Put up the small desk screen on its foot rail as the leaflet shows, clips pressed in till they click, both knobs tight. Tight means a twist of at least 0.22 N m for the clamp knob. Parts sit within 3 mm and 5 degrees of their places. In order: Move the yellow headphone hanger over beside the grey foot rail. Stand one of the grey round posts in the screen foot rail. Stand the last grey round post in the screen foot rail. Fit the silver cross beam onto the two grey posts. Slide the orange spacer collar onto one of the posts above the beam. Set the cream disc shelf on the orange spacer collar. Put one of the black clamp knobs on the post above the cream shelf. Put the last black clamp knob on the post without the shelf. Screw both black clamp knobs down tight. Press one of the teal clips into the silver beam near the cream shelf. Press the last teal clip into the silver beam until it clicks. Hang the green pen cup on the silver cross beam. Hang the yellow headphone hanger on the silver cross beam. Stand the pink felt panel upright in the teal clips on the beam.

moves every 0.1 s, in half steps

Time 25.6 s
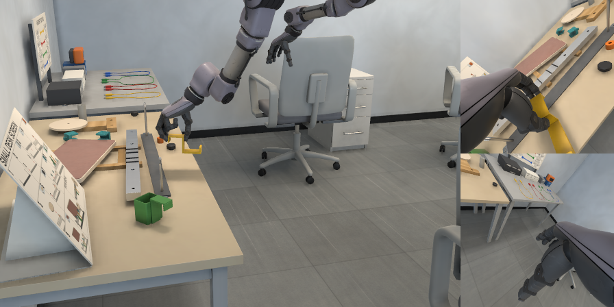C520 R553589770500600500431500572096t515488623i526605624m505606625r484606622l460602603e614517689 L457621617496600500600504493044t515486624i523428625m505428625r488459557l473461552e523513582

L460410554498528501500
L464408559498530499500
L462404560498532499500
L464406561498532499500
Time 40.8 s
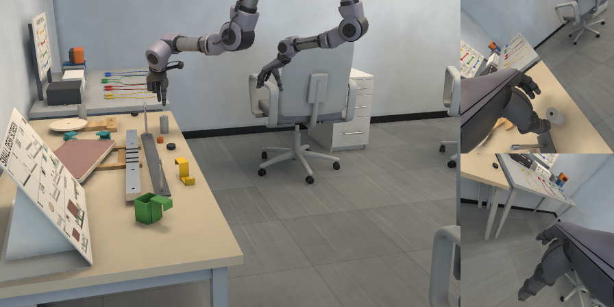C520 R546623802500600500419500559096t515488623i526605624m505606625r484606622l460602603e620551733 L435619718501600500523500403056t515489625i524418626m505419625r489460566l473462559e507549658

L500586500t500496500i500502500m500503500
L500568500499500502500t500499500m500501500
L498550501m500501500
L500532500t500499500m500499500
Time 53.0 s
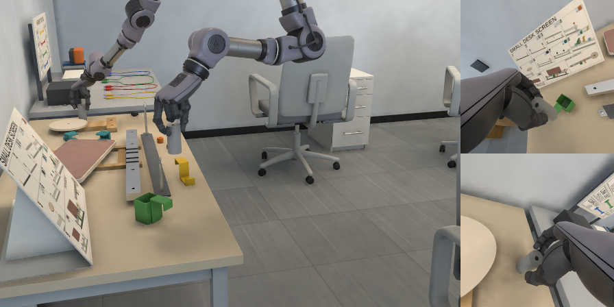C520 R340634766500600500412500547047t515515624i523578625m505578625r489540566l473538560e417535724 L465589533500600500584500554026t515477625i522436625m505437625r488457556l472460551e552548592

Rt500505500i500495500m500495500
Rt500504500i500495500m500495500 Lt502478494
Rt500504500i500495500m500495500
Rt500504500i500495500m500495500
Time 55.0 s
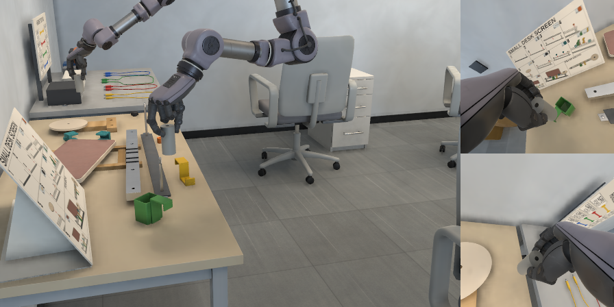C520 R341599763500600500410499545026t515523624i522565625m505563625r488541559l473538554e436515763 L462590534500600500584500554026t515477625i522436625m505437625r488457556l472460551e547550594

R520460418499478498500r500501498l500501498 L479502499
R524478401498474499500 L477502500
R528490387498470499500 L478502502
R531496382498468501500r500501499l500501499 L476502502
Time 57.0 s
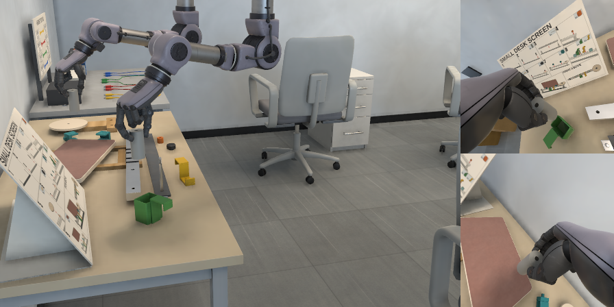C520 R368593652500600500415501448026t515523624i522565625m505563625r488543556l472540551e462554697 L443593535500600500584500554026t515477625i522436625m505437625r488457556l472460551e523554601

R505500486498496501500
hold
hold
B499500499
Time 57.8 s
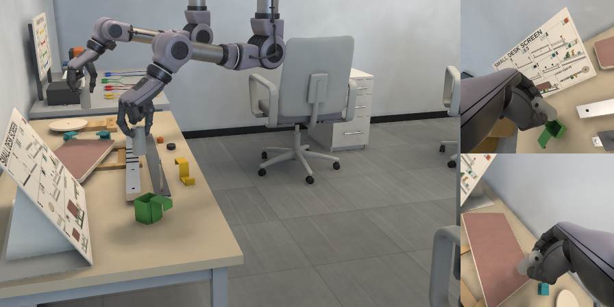C520 R376593659500600500413500450026t515523624i522565625m505563625r488543556l472540551e472554701 L442593542500600500587500549026t515477625i522436625m505437625r488457556l472460551e527554603

B445512443
B441514438
Rt504520495 B443514439
B448512445
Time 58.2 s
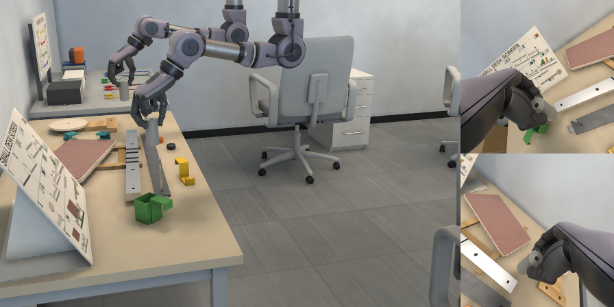C520 R403593689500600499406500466026t515523624i522565625m505563625r488543556l472540551e504554713 L448593561500600500594500533026t515477625i522436625m505437625r488457556l472460551e541554607

B458509455
B470506468
B484503482
hold
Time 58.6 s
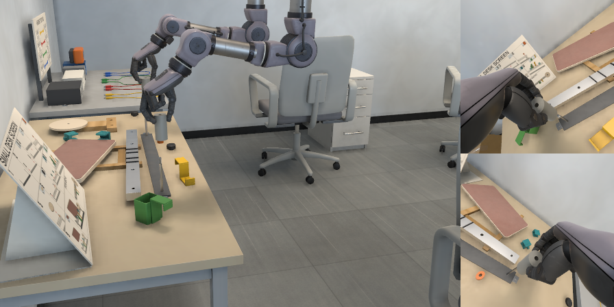C520 R421593704500600499403500476026t516523624i522565625m505562625r488543556l472540551e524554717 L452593572500600500597500523026t515477625i522436625m505437625r488457556l472460551e549554608

Rt501520495m500492497
R496498499
hold
hold
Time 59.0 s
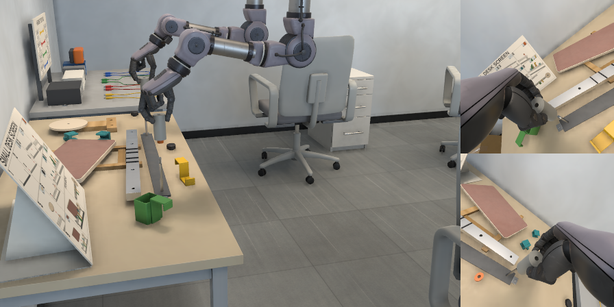C520 R420593703500600500403500476026t516523624i522565625m505563625r488543556l472540551e523554717 L451593572500600500597500523026t515477625i522436625m505437625r488457556l472460551e549554608

hold
hold
R500502500 L500506500
R498504501 L500514500
R498506501 L498520501
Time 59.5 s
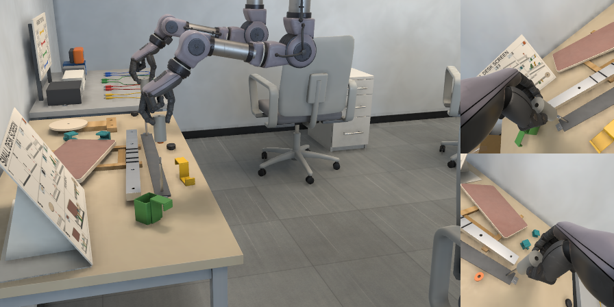C520 R420594704500600500403500476026t516523624i522565625m505563625r488543556l472540551e523554717 L451595572500600500597500523026t515477625i522436625m505437625r488457556l472460551e549554608

R498506499 L498524501t502479495i499514495m500507498
R498506499 L498528501
R498506501 L498528501
R498504501 L498522501
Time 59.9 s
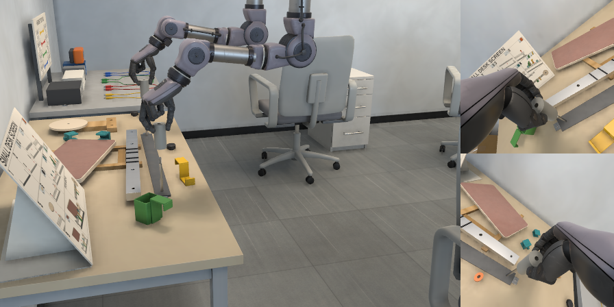C520 R420595703500600500403500476026t516523624i522565625m505563625r488543556l472540551e523554717 L451600572500600500597500523026t514477625i522437625m505437626r488457556l472460551e549554608

R498504501 L498516501
L499508498
hold
R498500501 L500500500
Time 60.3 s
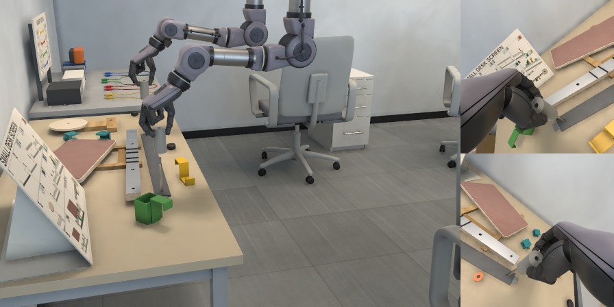C520 R419596704500600500403500476026t516523624i522565625m505563625r488543556l472540551e523554717 L451603572500600500597500523026t514478625i522437625m505437626r488457556l472460551e549554608

hold
Rt501520495
hold
hold
R500502500498502501500 L498504501
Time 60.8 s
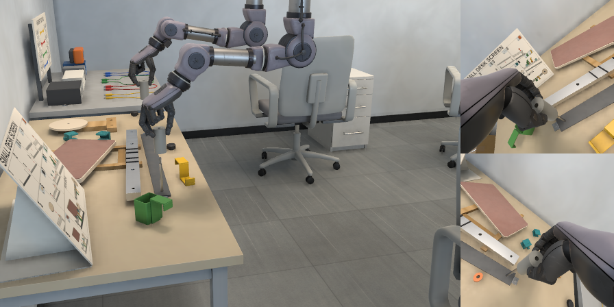C520 R419596704500600500403500476026t515523624i522565625m505563625r488543556l472540551e522554717 L451603572500600500597500523026t514478625i522437625m505437626r488457556l472460551e549554608

R498508501496502499500 L498510499498500501500
R498514501493500498500 L498516499
R496516501494500500500 L498518501498500501500
R498514501 L498518501
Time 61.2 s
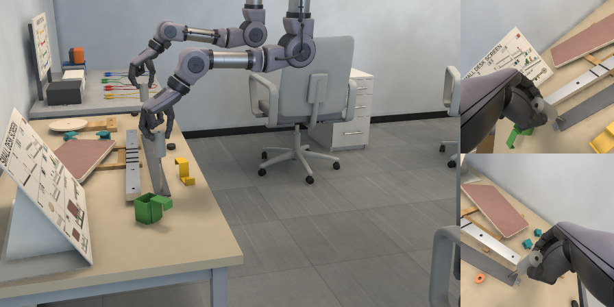C520 R419598704501600496403500477026t515523624i522565625m505563625r488543556l472540551e522554719 L450606572500600499597500523026t514478625i522437625m505437626r488457556l472460551e548554608

R500514500 L498514501
R499510498 L499508498
R500506500 L499504498
hold
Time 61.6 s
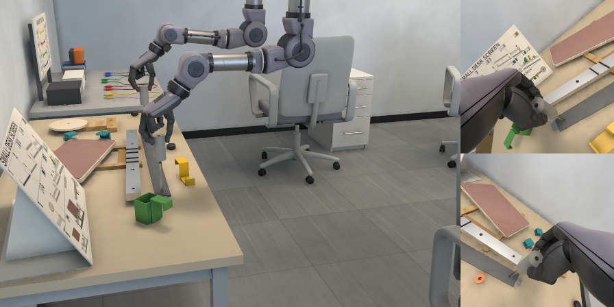C520 R419601703500600495403499477026t515523624i522565625m505563625r488543556l472540551e522554719 L450608572500600499597501523026t514478625i522437625m505437626r488457556l472460551e548554608

R500500500
hold
hold
hold
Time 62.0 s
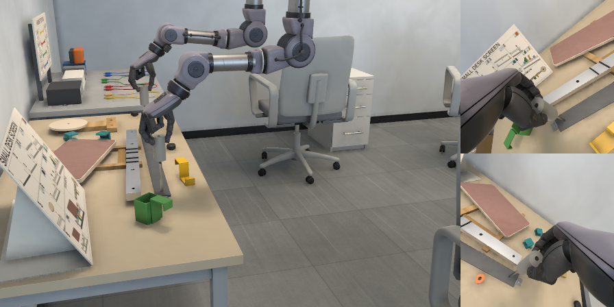C520 R419601703500600495403499477026t515523624i522565625m505563625r488543556l472540551e522554719 L450608572500600499597501523026t514478625i522437625m505437626r488457556l472460551e548554608

R500510500 L500508500
R500524500 L500518500
R500544500 L500534500
R498560501 L500546500
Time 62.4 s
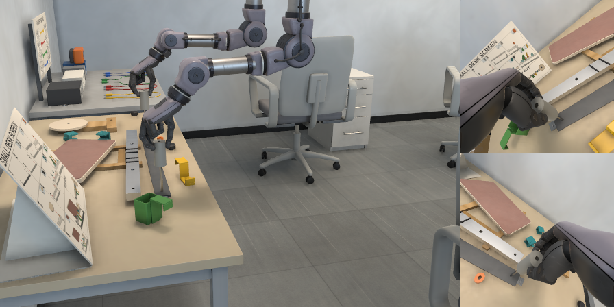C520 R419608703500600495403499477026t515523624i522565625m505563625r488543556l472540551e522554719 L450614572500600499597500523026t514478625i522437625m505437626r488457556l472460551e548554608

R500574500 L500558500t504478495m500508497
R500576500 L500562500
R500574500 L500562500
R500572500 L502556499
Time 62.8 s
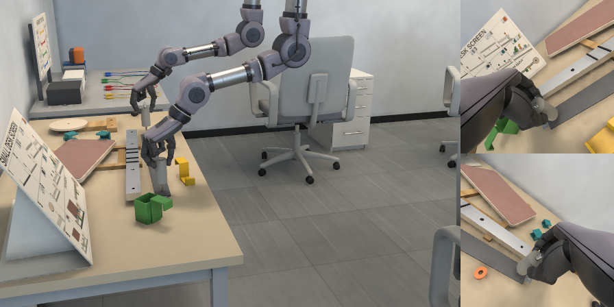C520 R419624703501600495403499477026t515523624i522565625m505563625r488543556l472540551e520554718 L450627572500600499597500523026t515478625i522437625m505437625r488457556l472460551e545554607

R501558502 L500542500
R501546502500500500500 L501532502
R500526500 L501518502
R500512500 L500508500
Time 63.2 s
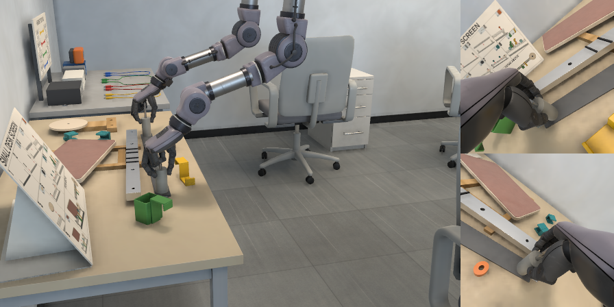C520 R419632703501600495403500477026t515523624i522565625m505563625r488543556l472540551e516554717 L450633572500600499597501523026t515478625i522437625m505437625r488457556l472460551e542554607

R500504500 L500504500
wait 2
Rt502515496i499493498m500494498 Lt501484497i499510497m500505498
R501498502t501505499i500497499m500498499 L502500499t500494499i500504499m500502499
Rt500499500i500501500m500501500 Lt500501500i500499500m500499500
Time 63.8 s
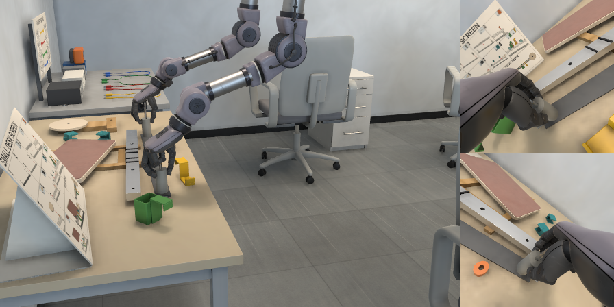C520 R419632703501600495403499477027t515522624i522565625m505563625r488543556l472540551e516554717 L450633572500600499597501523027t515478625i522436625m505437626r488457556l472460551e542554607

hold
Rt500499500m500501500 Li500499500m500499500
Ri500501500 Lt500501500m500499500
Rt500498500i500503500m500503500 Lt500503500i500498500m500497500
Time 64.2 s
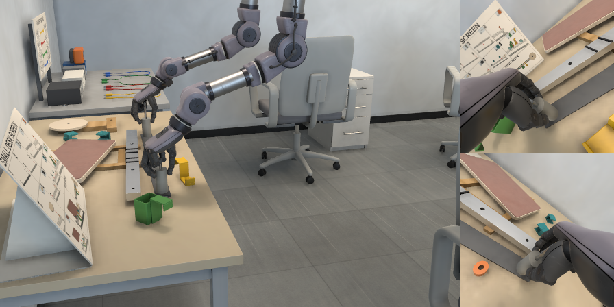C520 R419632704501600495403499477031t515520624i522567625m505565625r488543556l472540551e516554717 L450633572500600499597501523030t515480625i522434625m505435626r488457556l472460551e542554607

Rt500494500i501509500m500508500r500499503l500499502 Lt500506500i501492500m500491500r500501503l500501502
Rt500492500i501510500m500512500r500498506l501498505 Lt500506499i501487499m500488499r500503506l500501504
Rt500496500i501507500r500497507l501498506 Li501491500m500490500r500503507l500501504
Rt499500500r500499506l500499505 Lt500500499m500495500r500502506l500501505
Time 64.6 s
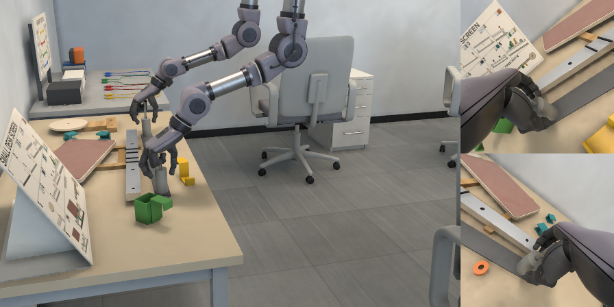C520 R419632704501600495403499477048t515514624i523577625m505576625r489540561l473538556e516554717 L451633572500600499597501523047t515486624i523423625m505424625r489459561l473461554e542554607

R499496498t500501500i500501500m500502500r500500504l500500503 L498496501t500499500r500500504l500501504
R500484500t500497500i500504500m500505500l500500502 L498486501t500502500i500497500m500496500l500501504
R500466500i500505500m500505500 L501468502t500504500i500495500m500495500r500500502
R501446502r500500501 L502446501t500503500
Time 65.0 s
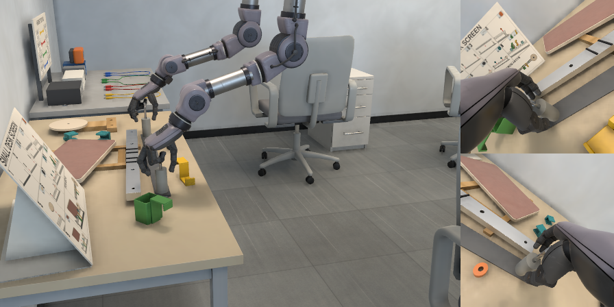C520 R419629704500600495403499477053t515512624i524580625m505581625r489540565l473538559e518554717 L450629572499600499597501523053t515487624i524420625m505419625r489460565l473462559e544554607

R499428496 L496428501i500498500
R492414486498500499500 L485414498
R482416472495500497500 L470416496500502500500
R471430454491502498500 L453428494500504500500
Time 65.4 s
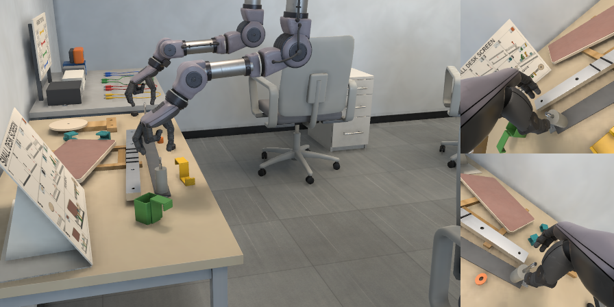C520 R417612701501600494403500477056t515511624i524582625m505582625r489540566l473538559e520554717 L448613571499600499597501523056t515489624i524418625m505418625r489460566l473462560e545554608

R466452443489504499500 L438450492502504499500
R465476439489504497500 L433472491502504499500
R469492444491504496500 L440488493
R477498460494502500500 L457496495500502500500
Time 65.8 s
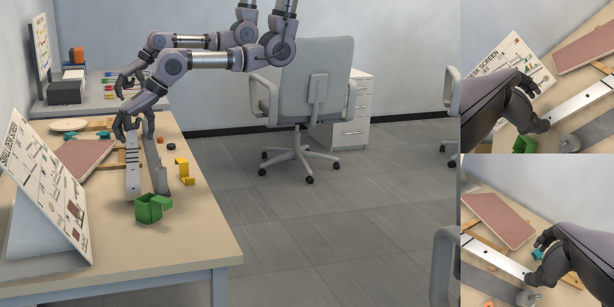C520 R410606688502599486402500480056t515511624i524582625m505582625r489540566l473538559e513553708 L434606570500600500598501520056t515489624i524418625m505418625r489460566l473462560e533552605

R490500478 L477500498500502500500
R498502492
L498502501
hold
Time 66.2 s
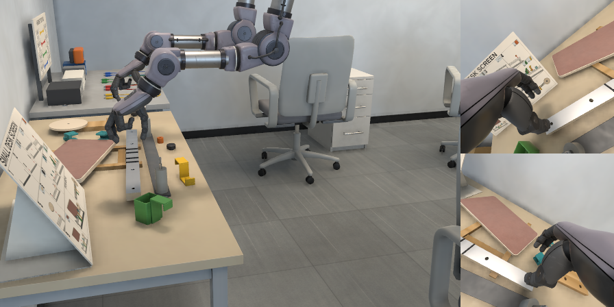C520 R409606685502599485402499480056t515511624i524582625m505582625r489540566l473538559e511552706 L431606570500600500598500520056t515489624i524418625m505418625r489460566l473462560e529552605

R500500500499500498500
hold
hold
B501503500
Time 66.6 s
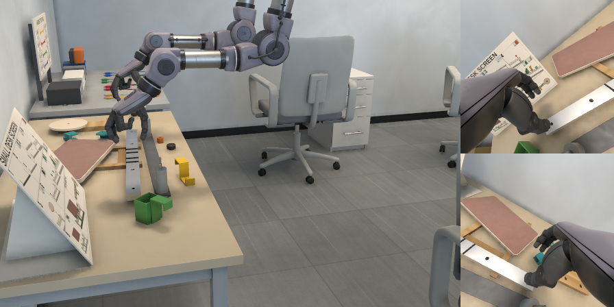C520 R408606685503599485402500480056t515511624i524582625m505582625r489540566l473538559e511552706 L431606570500600500598501520056t515489624i524418625m505418625r489460566l473462560e529552605

B501514500
L499498496 B501525499
B501529498
B501520499
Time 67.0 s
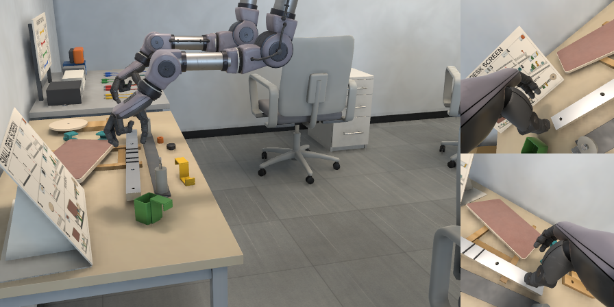C520 R411606676503599485402500480056t515511624i524582625m505582625r489540566l473538559e512552698 L433606560500600499598500519056t515489624i524418625m505418625r489460566l473462560e531552596

hold
hold
hold
hold
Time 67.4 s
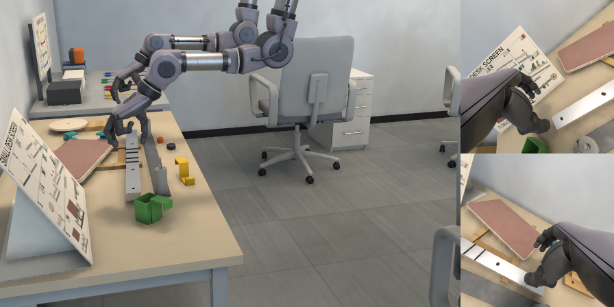C520 R410606676503599485402500480056t515511624i524582625m505582625r489540566l473538559e513552696 L433606560500600500598501519056t515489624i524418625m505418625r489460566l473462560e531552595

hold
hold
R500510500 L500510500
R500524500 L500524500
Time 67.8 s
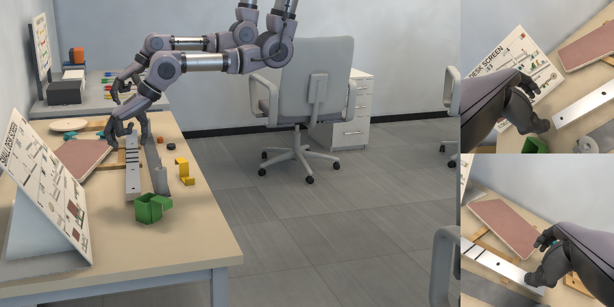C520 R410607676503599485402500480056t515511624i524582625m505582625r489540566l473538559e513552696 L433607560500600500598501519056t515489624i524418625m505418625r489460566l473462560e531552595

R500546500 L502546499
R500568500 L502568499
R500586500 L502586499
R500600500501502502500 L500598500
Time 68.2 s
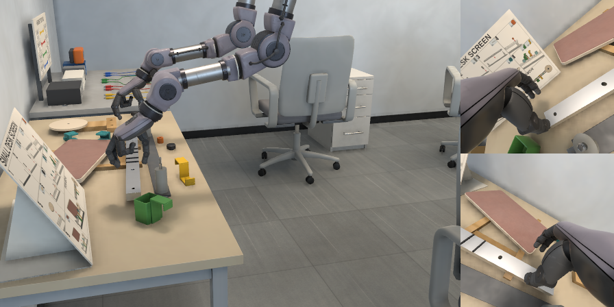C520 R410622676503599485402500480056t515511624i524582625m505582625r489540566l473538559e510552697 L433622560500600500598500519056t515489624i524418625m505418625r489460566l473462560e529551594

R501594502 L502594499
R502584501 L502584499
R500562500 L500562500
R500540500 L498540501
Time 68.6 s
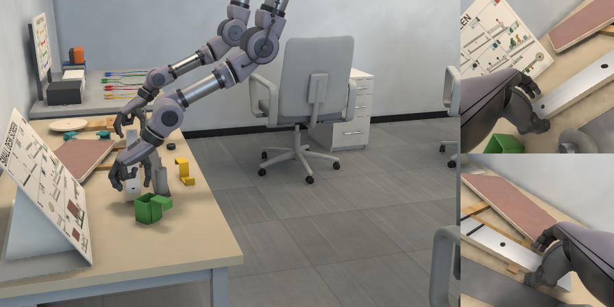C520 R410638676502599485402499481056t515511624i524582625m505582625r489540566l473538559e503550696 L433638560500600500598500519056t515489624i524418625m505418625r489460566l473462560e521548592

R500526500 L500526500
R500514500 L500514500
hold
L500502500
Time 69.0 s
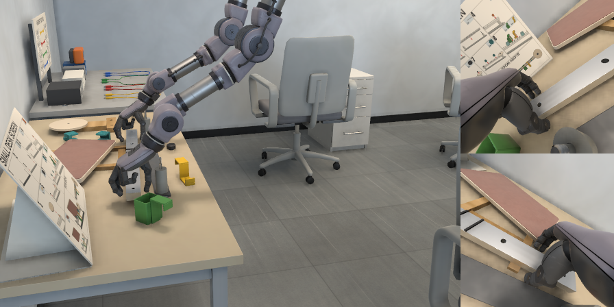C520 R410641676502599485402499481056t515511624i524582625m505582625r489540566l473538559e500550695 L433641560499600500598501519056t515489624i524418625m505418625r489460566l473462560e517547591

R500500500
hold
hold
hold
R500504500t500505500i500497500m500497500 L500502500t500496500i500503500m500504500
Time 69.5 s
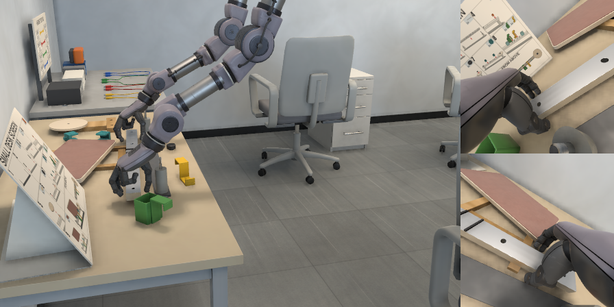C520 R410641676502599485402499481056t515511624i524582625m505582625r489540566l473538559e500550695 L433641560499600500598501519056t515489624i524418625m505418625r489460566l473462560e517547591

R499506498t500506500i500495500m500495500 L498504501t500494500i500505500m500505500
Rm500495500 Lm500505500
R500502500t500504500i500495500m500495500 Lt500496500i500505500m500505500
Rt500504500i500495500m500495500 Lt500496500i500505500m500505500
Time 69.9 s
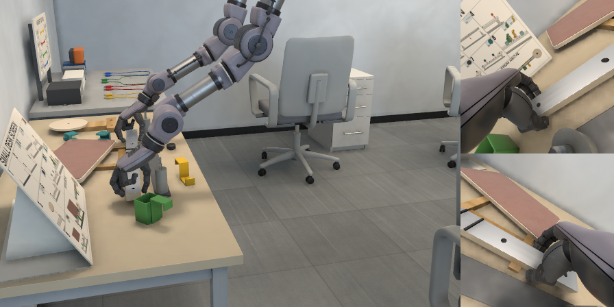C520 R410642676502599485402499481043t515518624i523576625m505576625r489540566l473538559e499549695 L433641560499600500598501519043t515482624i523424625m505425625r489460566l473462560e517547591

Rt500504500i500495500m500495500 Li500505500m500505500
Rt500504500i500495500m500495500 Lt500496500i500505500m500505500
Rt500499500i500495500m500495500 Lt500496500i500505500m500502500
Rt500503500i500499500m500498500 Lt500499500i500501500
R502500499t501512498i500496499m500496498r500500498l500500499 Lt501492499i500504499m500505498r500500499l500500499
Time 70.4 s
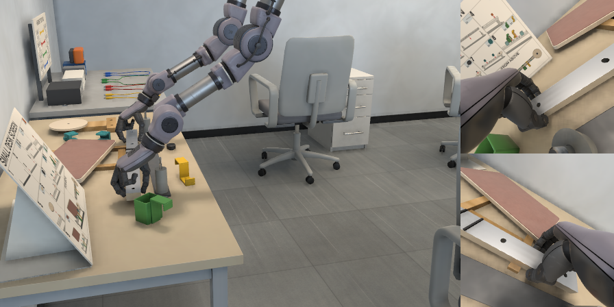C520 R410642676502599485402499481038t515519625i523572626m505571626r489540566l473538559e499549695 L433641560499600500598501519038t515481624i523428626m505428626r489460566l473462560e517547591

Rt502522495i499493498m500493497r500500497l500500497 Lt501484497i499508498m500509497r500500497l500500497
Rt502523494i499490497m500490496 Lt502478494i499511497m500511496
R500498500i499488497m500488496r500500497l500500498 Lt502479495r500500497l500500498
R500492500r500500497l500500498 L499492498t502478495i499511498m500512497r500500497l500500498
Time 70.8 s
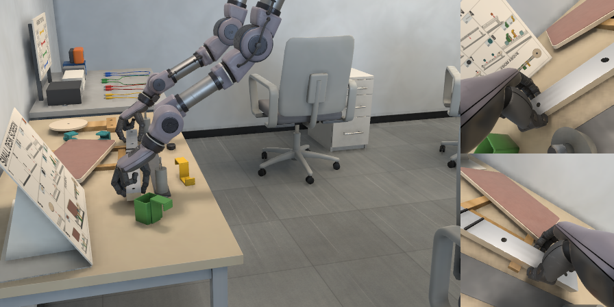C520 R411642676502599485402499481035t515522624i523572625m505572625r489540562l473538556e500549695 L433642560500600500598500519035t515479624i523429625m505429625r489460563l473462557e517547591

R500484500l500500498 L499482498r500500497l500500498
R498468499r500500497l500500498 L499468498r500500497l500500498
R498450499 L498452499
R498430501r500501497l500501498 L498434501i499511497m500511496r500499497l500499498
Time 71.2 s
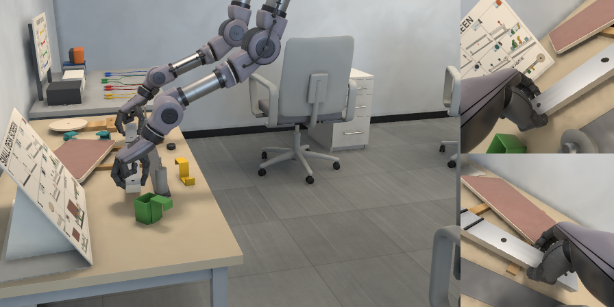C520 R411634676502599485402499481035t515522624i523571625m505571625r489540559l473538554e504551696 L433634560499600499598501519035t515479624i523429626m505429626r489460559l473462554e522549592

R499422502 L498420501
R498414501 L500414500
R498412501r500501499l500501499 L498412499t502478494r500499498l500499498
R501416504499498498500 L502416501
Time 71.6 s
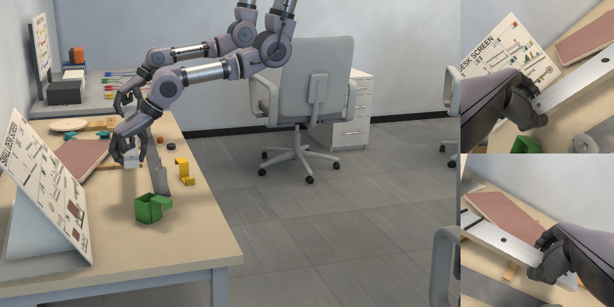C520 R411616676502599485402499481035t515522624i523571625m505571625r488542557l472539552e511552696 L433616560499600500598501519035t515479624i523430625m505429626r488458556l472461552e530551594

R506424509 L510424508
R517440516 L525440516502498499500
R529460523500498500500 L540460525
R537480532500496500500 L552482532499496498500
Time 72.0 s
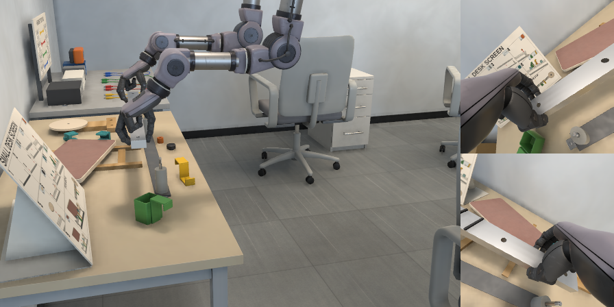C520 R414606679503599485402499480035t515522624i523571625m505571625r488542557l472540552e517553698 L438605563499600500598501520035t515479624i523430625m505429625r488458556l472460551e537553598

R538496535499496498500 L555498537499496498500
R535508532499496498500 L550508534
R529512525500496500500 L542512526502498499500
R519510516 L527512518
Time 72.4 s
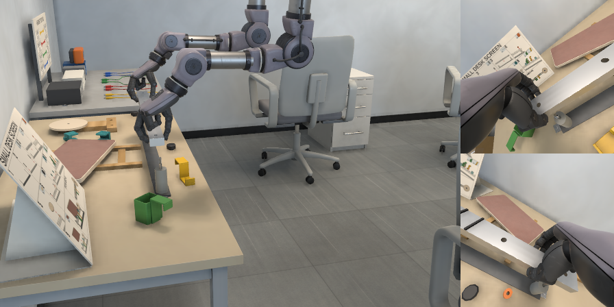C520 R423607685504599485403500477035t515522624i523571625m505571625r488542557l472540552e524554705 L450606570500600501597500523035t515479624i523430625m505430625r488458556l472460551e547553605

R508506508 L513508509500498500500
R501502504 L503504503
R501502502
hold
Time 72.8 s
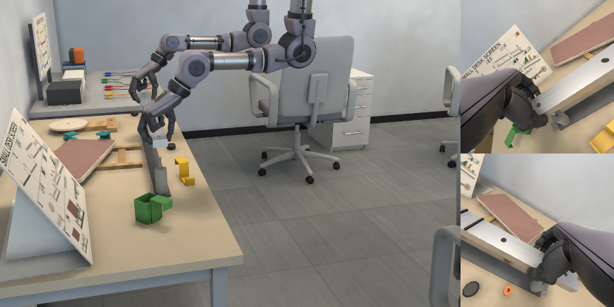C520 R424608686504599485403500477035t515522624i523571625m505571625r488542557l472540552e525554706 L451607571500600500597500523035t515479624i523430625m505430625r488458556l472460551e549553607

hold
hold
R498502501 L500502500
R498506501 L500506500
R501512502 L500512500
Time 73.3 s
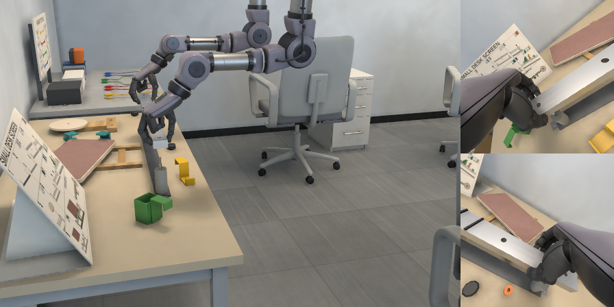C520 R423609686504599485403500477035t515522624i523571625m505571625r488542557l472540552e525554706 L451608571500600500597500523035t515479624i523430625m505430625r488458556l472460551e549553607

R501514502 L498514501
R500514500 L498514501
R498510501 L499512498
R500508500 L499508498
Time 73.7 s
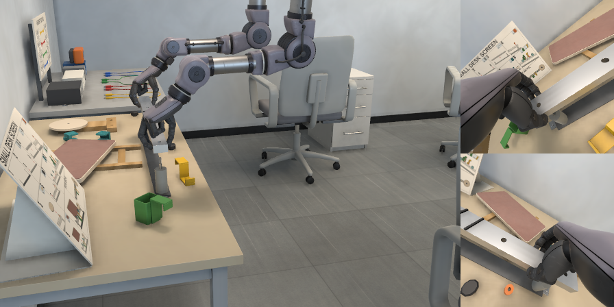C520 R424612686504599485403500477035t515522624i523571625m505571625r488542557l472540552e525554707 L451612571500600500597500523035t515479624i523430625m505430625r488458556l472460551e548553607

R500504500 L500504500
hold
hold
hold
R498504501 L500504500
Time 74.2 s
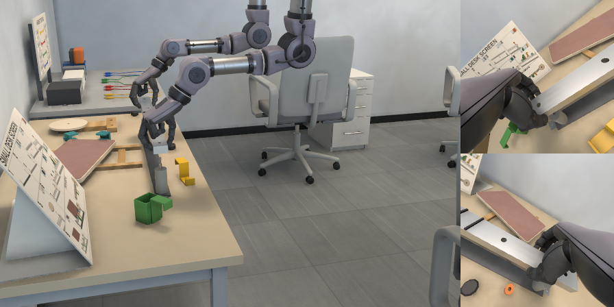C520 R424613686503599485403500477035t515522624i523571625m505571625r488542557l472540552e525554706 L451612571500600500597500523035t515479624i523430625m505430625r488458556l472460551e548553607

R498512501 L500512500
R500518500 L499520498
R500522500 L498522499
R500522500 L500522500
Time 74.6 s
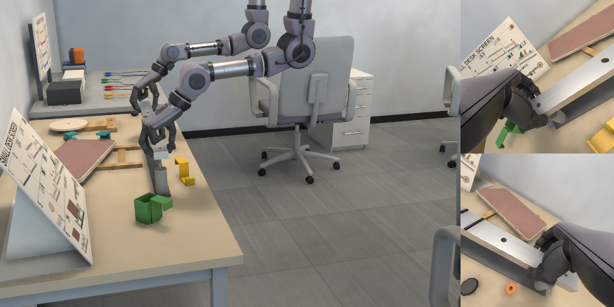C520 R424617686504599485403500477035t515522624i523571625m505571625r488542557l472540552e524554706 L451617571500600500597500523035t515479624i523430625m505430625r488458556l472460551e548553606

R498518501 L498516501
R498510501 L500512500
R500506500 L499506498
L500502500
